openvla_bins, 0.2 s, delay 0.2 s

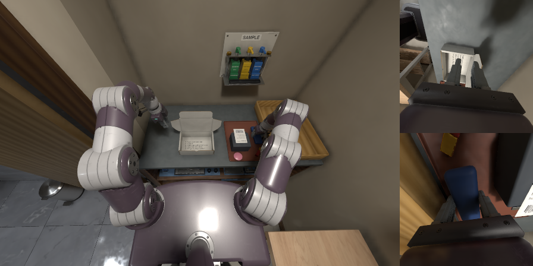R 409 17 954, 1 39 92, -100 2 0, 54. L -203 -55 795, 20 52 83, 0 -85 53, 26. Base. Camera 1706, 0 -55 -83

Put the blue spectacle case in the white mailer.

98 128 101 129 115 108 132 128 128 128 128 128 128 71 128 128 128
